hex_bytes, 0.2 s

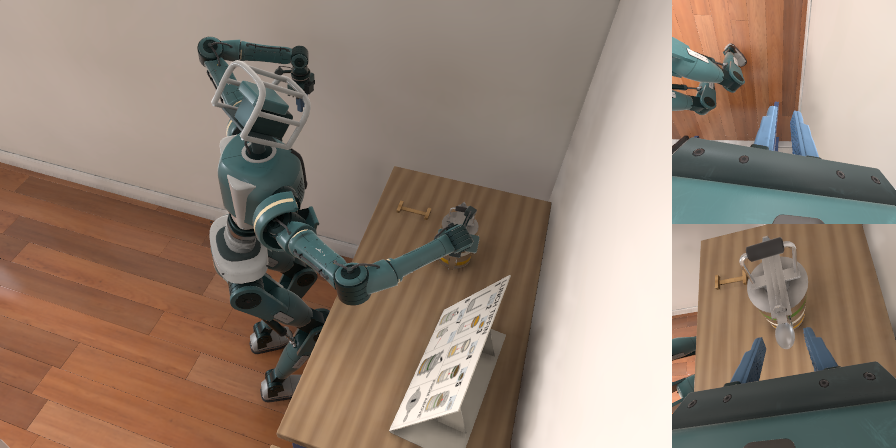R 337 1335 1143, 17 78 60, 96 0 -27, 52. L -139 1357 1833, 0 100 0, 53 0 85, 20. Base. Camera 1527, -1 74 67, 100 1 0

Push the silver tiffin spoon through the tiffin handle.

819802672800800800863800800800800800800D17800800800
